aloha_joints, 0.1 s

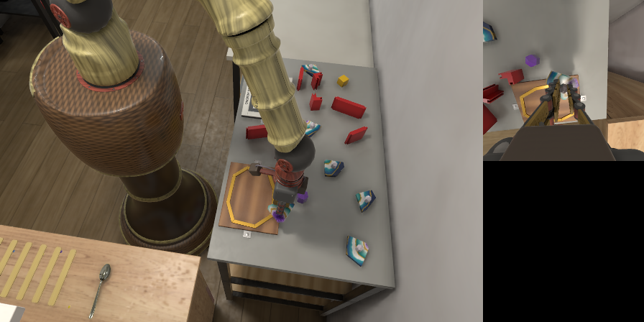R joints 34 33 35 85 0 26 -20, 508 -323 955, 0 -1 -100, -24 -97 1, 15. Torso joints 418. Base. Camera 398 -677 1792, 0 51 -86, 100 1 0
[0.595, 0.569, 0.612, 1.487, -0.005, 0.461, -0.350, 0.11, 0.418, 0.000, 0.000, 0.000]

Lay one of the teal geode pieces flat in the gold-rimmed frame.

[0.576, 0.509, 0.650, 1.565, -0.012, 0.410, -0.009, 0.00, 0.418, 0.000, 0.000, 0.000]
